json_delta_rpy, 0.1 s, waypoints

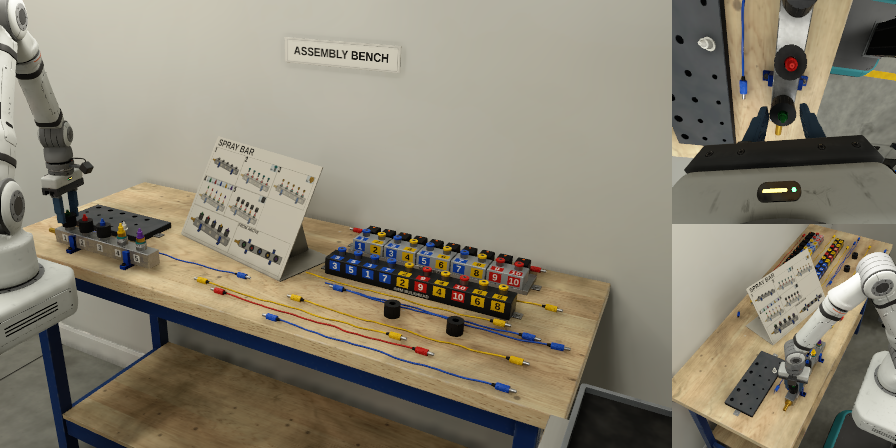R 407 201 90, -1 -1 -100, -98 -21 1, 44. Base. Camera -716 -1198 741, 82 43 -38, 47 -88 1

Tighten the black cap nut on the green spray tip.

{"arm": {"position": {"x": 0.0, "y": -0.9, "z": 0.5}, "rotation": {"roll": 0.6, "pitch": 0.0, "yaw": 45.8}}}
